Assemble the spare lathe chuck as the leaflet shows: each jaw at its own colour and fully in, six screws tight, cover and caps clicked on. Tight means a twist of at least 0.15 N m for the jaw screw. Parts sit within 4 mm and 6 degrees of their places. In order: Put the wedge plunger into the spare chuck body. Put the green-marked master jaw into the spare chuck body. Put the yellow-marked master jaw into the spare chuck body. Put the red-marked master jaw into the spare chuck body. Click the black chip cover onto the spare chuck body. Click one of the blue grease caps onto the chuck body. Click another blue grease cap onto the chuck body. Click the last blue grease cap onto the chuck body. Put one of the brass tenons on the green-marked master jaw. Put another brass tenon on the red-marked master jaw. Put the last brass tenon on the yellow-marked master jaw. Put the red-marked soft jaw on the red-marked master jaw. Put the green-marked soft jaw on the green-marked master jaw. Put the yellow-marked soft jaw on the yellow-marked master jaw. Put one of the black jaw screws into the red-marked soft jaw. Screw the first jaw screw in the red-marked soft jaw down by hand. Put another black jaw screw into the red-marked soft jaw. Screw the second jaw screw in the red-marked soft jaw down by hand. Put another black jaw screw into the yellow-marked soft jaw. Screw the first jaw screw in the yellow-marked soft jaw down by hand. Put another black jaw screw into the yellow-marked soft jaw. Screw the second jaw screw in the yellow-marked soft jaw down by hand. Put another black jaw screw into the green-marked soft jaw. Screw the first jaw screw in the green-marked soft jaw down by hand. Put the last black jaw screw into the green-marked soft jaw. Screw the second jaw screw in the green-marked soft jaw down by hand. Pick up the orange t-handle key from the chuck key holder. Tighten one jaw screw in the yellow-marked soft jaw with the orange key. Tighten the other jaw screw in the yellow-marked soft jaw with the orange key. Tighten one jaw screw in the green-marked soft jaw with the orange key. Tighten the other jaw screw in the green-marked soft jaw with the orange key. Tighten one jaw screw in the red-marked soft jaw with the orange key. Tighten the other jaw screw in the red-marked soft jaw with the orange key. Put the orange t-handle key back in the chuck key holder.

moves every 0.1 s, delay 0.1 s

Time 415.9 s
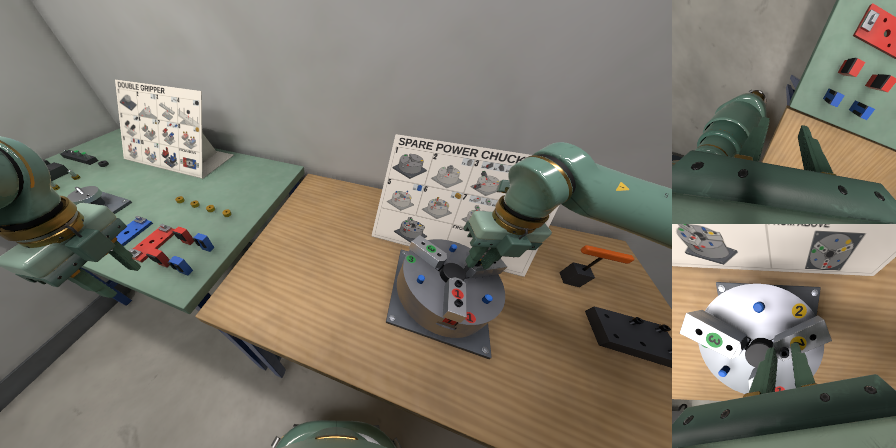C546 R575600316499600500600501503020e628549266 L407588301500600500519500598042e362538244

R500500500500441500500
R499500500500441501500
R500499499500441500500
R501499499500441500500
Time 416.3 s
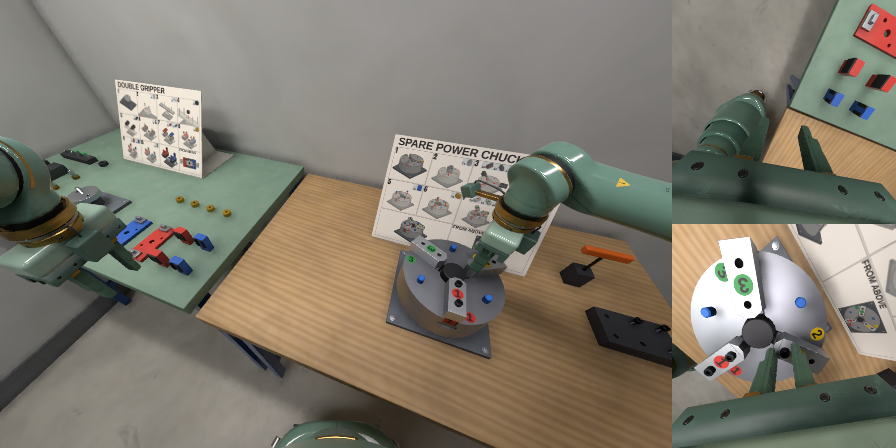C546 R575600316499600499560501580020e628545266 L407588301500600500519500598042e362538244

R500499500500440500500
R500500500500441500500
R500500499500442500500
R500499500500441500500
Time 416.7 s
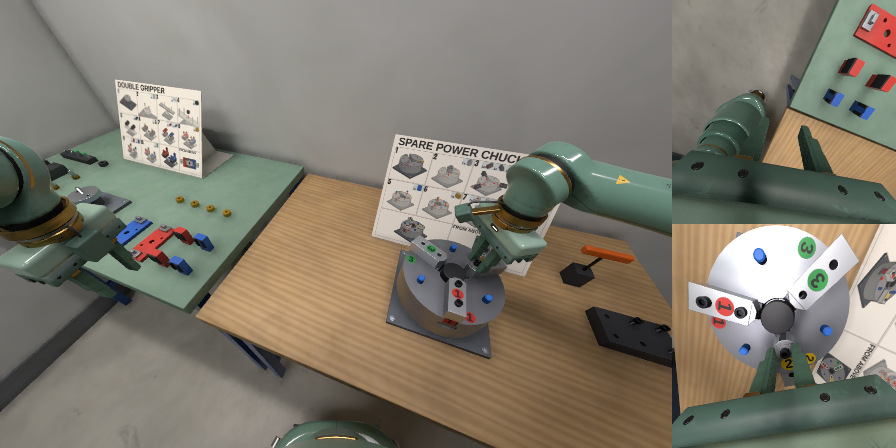C546 R575600316500600499475501597020e628542267 L407588301500600500519500598042e362538244

R500499500499449500479
R500499500499490500500
R500500500500535500500
R500500499501555500500
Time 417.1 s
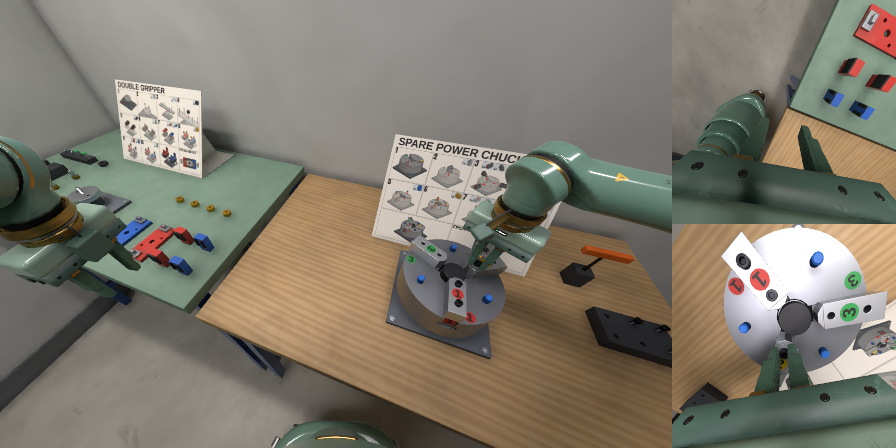C546 R575600316501600499441501581012e628541267 L407588301500600500519500598042e362538244

R501500499500559500500
R501500499500559500500
R500500499500560500500
R500500499500559500500
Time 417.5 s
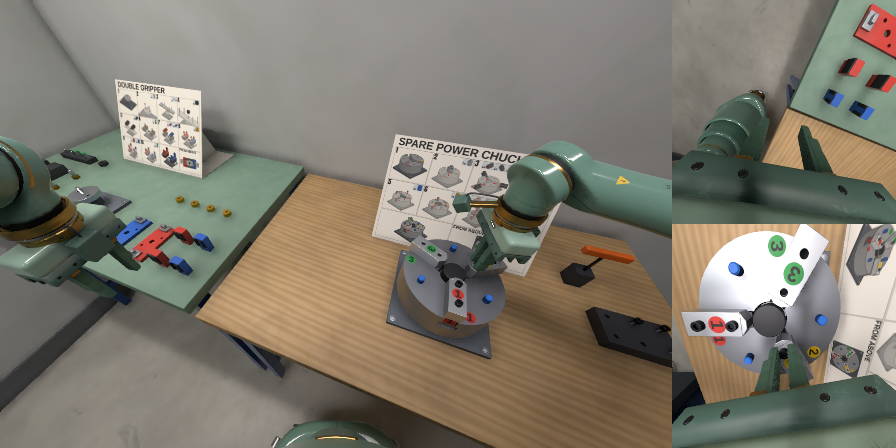C546 R575600316500600499525501597012e628544267 L407588301500600500519500598042e362538244

R500500499500560500500
R500500499500559500500
R500500499500560500500e500504499
R500500498500559500500
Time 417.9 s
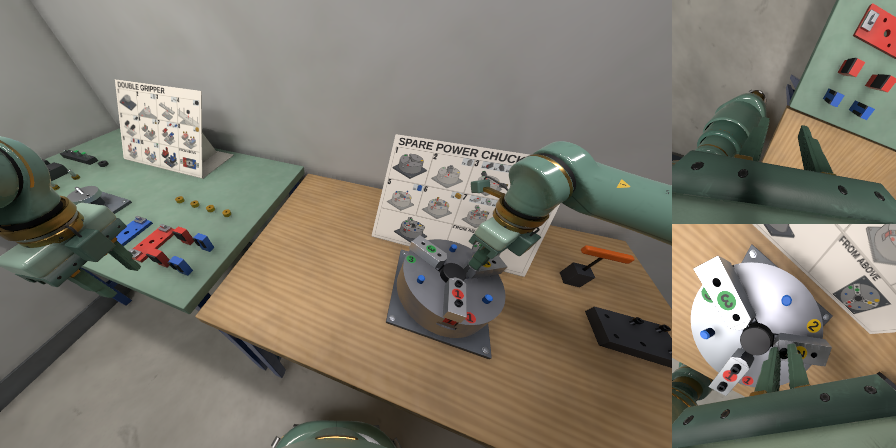C546 R575600316499600500591501541012e628547266 L407588301500600500519500598042e362538244

R500500498500560500500
R500500498499560500500
R499500499499559500500
R499500499499559500500
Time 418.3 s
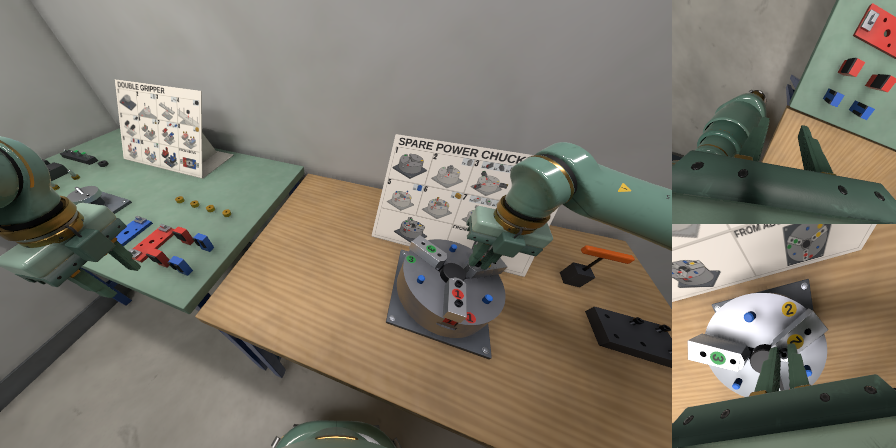C546 R575600316499600501589501454012e628550265 L407588301500600500519500598042e362538244

R499500499500560500500
R499500499500559500500
R499500499500559500500
R499500499500559500500
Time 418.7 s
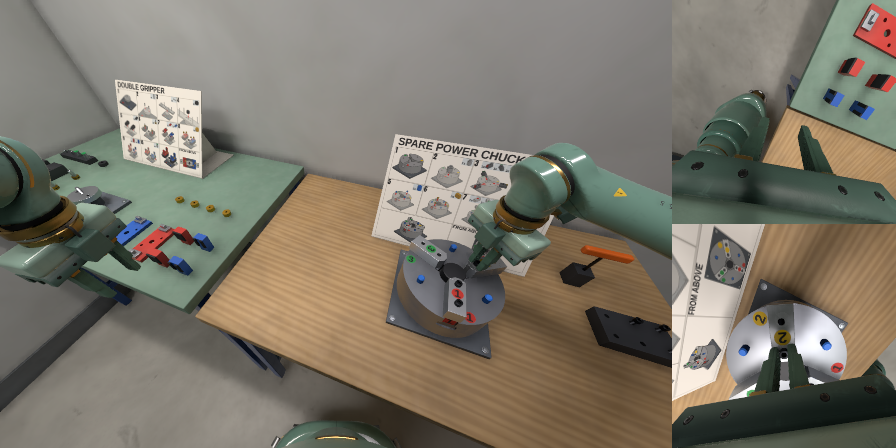C546 R575600316500600501530501405012e627553265 L407588301500600500519500598042e362538244

R499500500500558501500
R499499500500559501500
R500499500500555500500
R500499500500535500500
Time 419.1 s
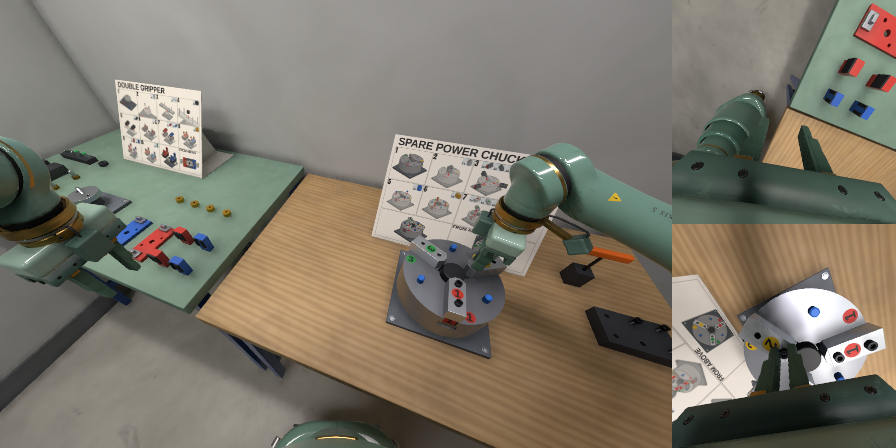C546 R575601316501600501436501423012e626558266 L407588301500600500519500598042e362538244

hold
hold
hold
R500499500500475500514
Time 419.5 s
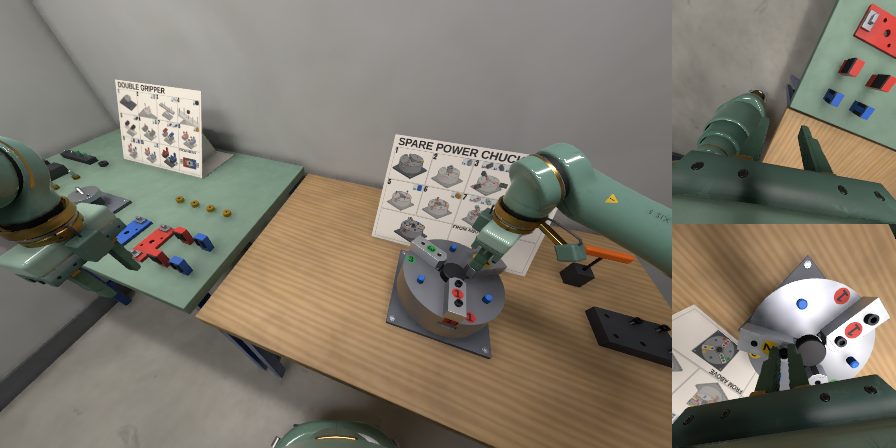C546 R575601316501600500422501437012e625560266 L407588301500600500519500598042e362538244

R500499500500450500508
R500499500500441500500
R499500499500441500500
R499500499500442500500
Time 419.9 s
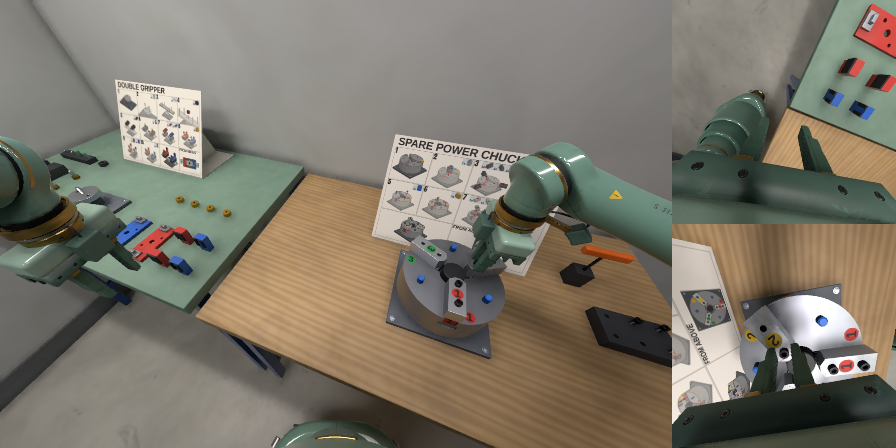C546 R575600316500600501481501402020e626556266 L407588301500600500519500598042e362538244

R500499499500441500500
R500499499500441500500
R500499500500441501500
R500500500500441501500
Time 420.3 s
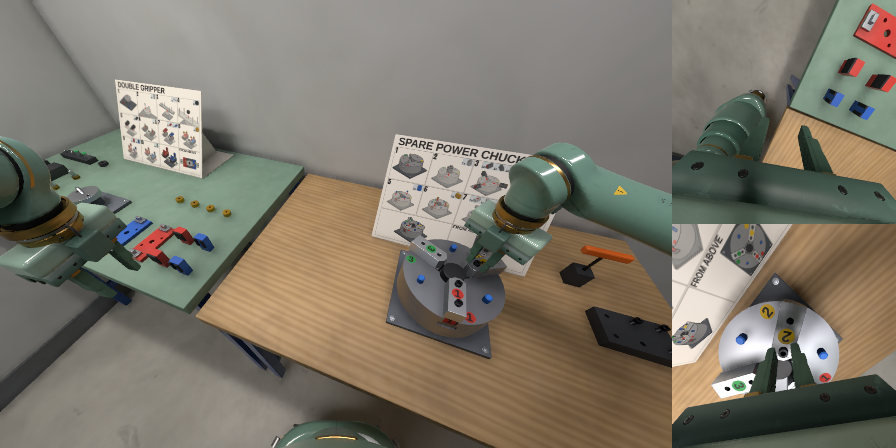C546 R575600316500600501556501417020e627552266 L407588301500600500519500598042e362538244

R500500499500441500500
R500499499500441500500
R500499500500441500500
R501499500500441500500
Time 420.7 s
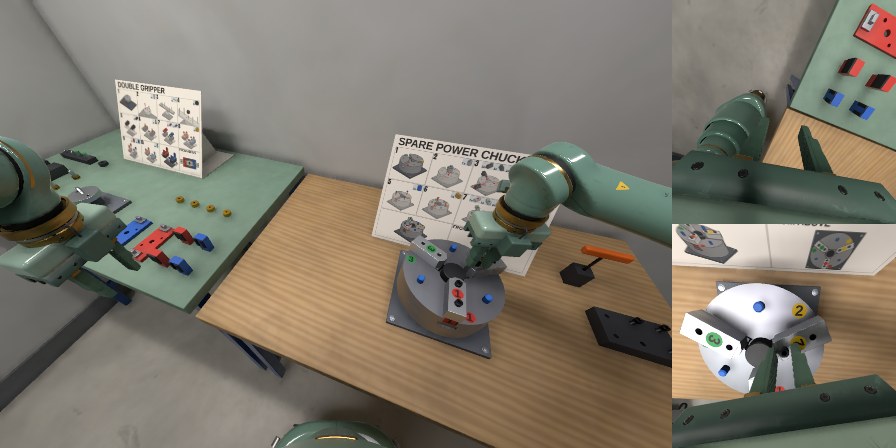C546 R575600316499600500600501502020e628548266 L407588301500600500519500598042e362538244

R500499499500440500500
R500500499500441500500
R500500500500440501500
R500499500500441501500
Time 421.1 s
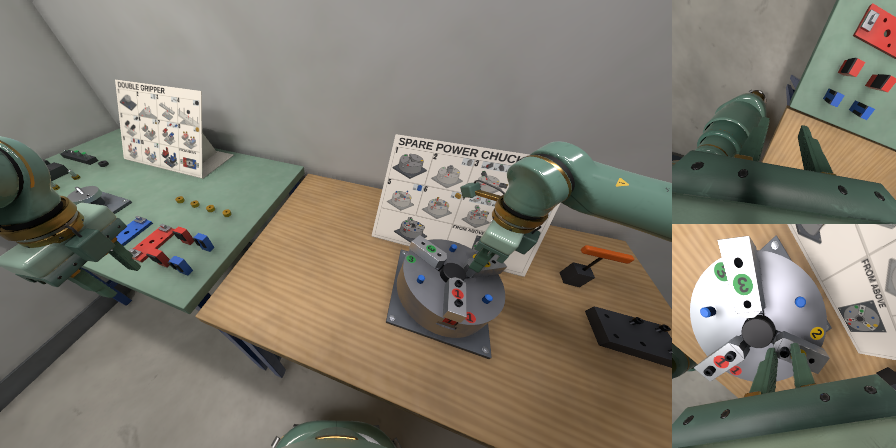C546 R575600316500600499560501580020e628545267 L407588301500600500519500598042e362538244

R501499499500441500500
R500499499500441500500
R500499499500440500500
R500500500500441500500
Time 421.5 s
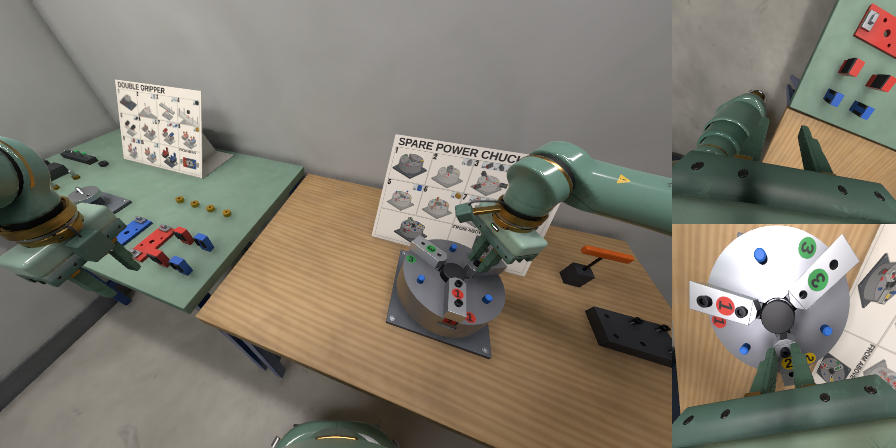C546 R575600316500600499476501597020e628542267 L407588301500600500519500598042e362538244

R500500500500449500480
R500499500500491500500
R500499499500535500500
R500499499500556500500
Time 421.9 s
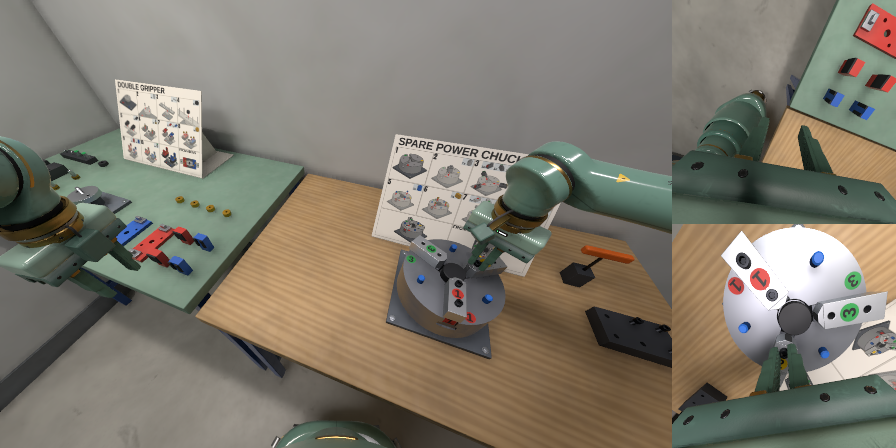C546 R575600316501600499440501580011e628541267 L407588301500600500519500598042e362538244

R500499499500560500500
R500499499500560500500
R500499499500560500500
R500499499500559500500
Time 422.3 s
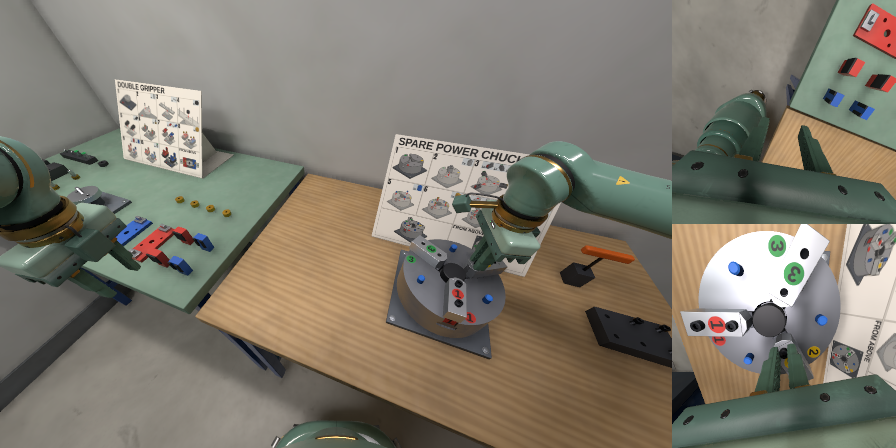C546 R575600316500600499525501597011e628544267 L407588301500600500519500598042e362538244

R500499499500559500500e500503499
R500499499500560500500
R500499499500560500500
R500499499500560500500
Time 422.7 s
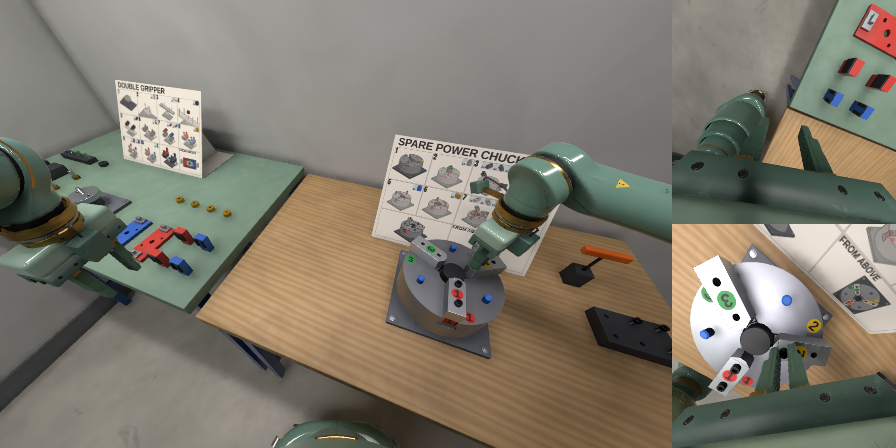C546 R575601316499600500591501540011e628546266 L407588301500600500519500598042e362538244

R500499499500559500500
R500499499500559500500
R499499499500559500500
R499499499500559500500
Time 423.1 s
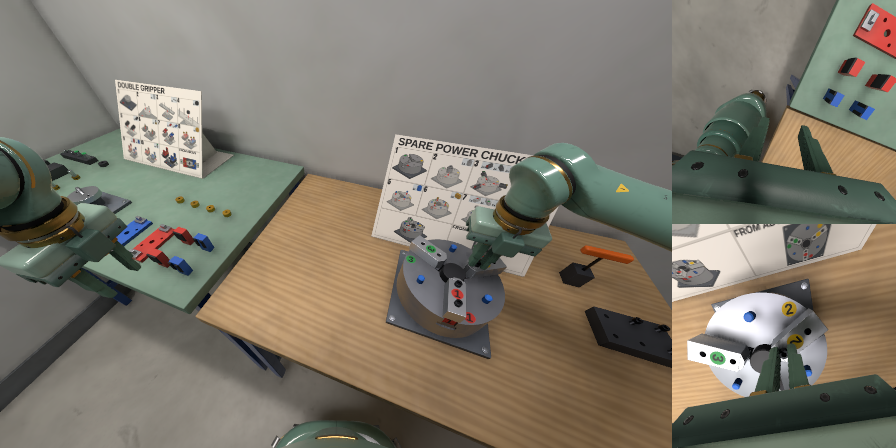C546 R575601316499600501589501454011e628550266 L407588301500600500519500598042e362538244

R499499499500559500500
R500499499500560500500
R500499499500559500500
R500499499500559500500
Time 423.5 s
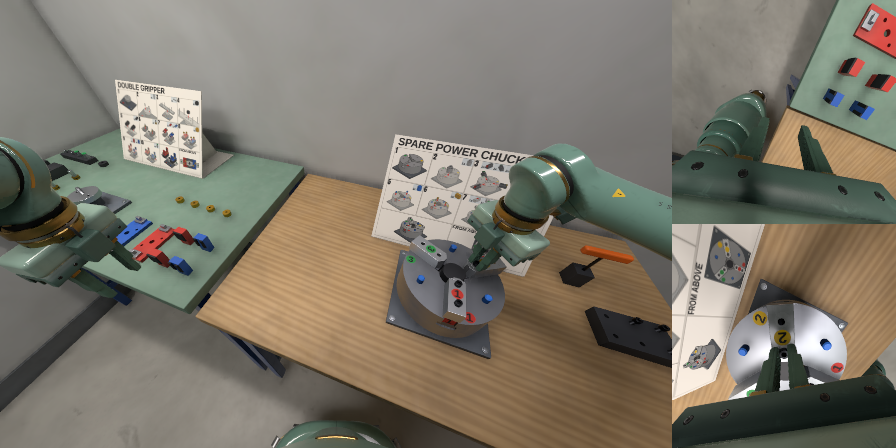C546 R575601316500600501519501402011e627554266 L407588301500600500519500598042e362538244

R500499500500559500500
R500499500500559500500
R500499500500555500500
R500499499500535500500
